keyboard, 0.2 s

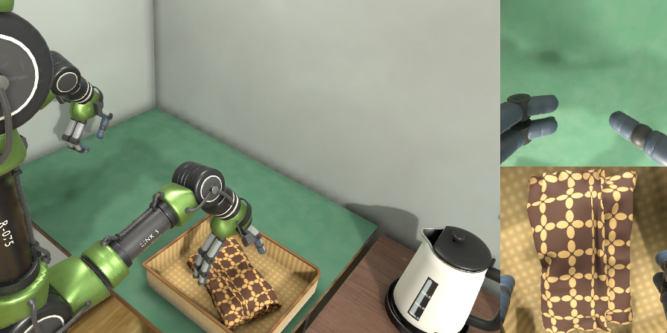R 35 739 649, 8 99 -12, -83 0 -55, 126, tips 0 -80 143, 12 78 144, -12 78 144. L -339 671 950, 0 100 0, 43 0 90, 46, tips 0 32 129, 12 -31 131, -12 -31 131. Base. Camera 806, 6 59 80, 99 -10 0

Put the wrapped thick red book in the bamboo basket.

R> a6 r36 w14 e1
